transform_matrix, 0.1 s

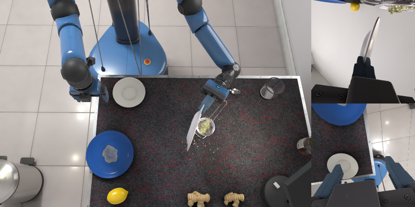R 620 -34 194, 0 0 -100, 0 -100 0, 94. L 651 384 154, 80 -60 6, 59 80 10, 4. Camera 953 201 1076, -33 0 -94, -1 100 0
right matrix: 1.000 0.000 -0.001 0.620 0.000 -1.000 -0.001 -0.034 -0.001 0.001 -1.000 0.194; gripper: 0.094
left matrix: 0.106 0.594 0.797 0.651 0.046 0.798 -0.601 0.384 -0.993 0.101 0.057 0.154; gripper: 0.004

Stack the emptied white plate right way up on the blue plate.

right matrix: 1.000 0.001 0.000 0.620 0.001 -1.000 0.000 -0.034 0.000 0.000 -1.000 0.194
left matrix: 0.186 0.601 0.778 0.660 0.177 0.758 -0.628 0.349 -0.967 0.254 0.035 0.152; gripper: 0.000
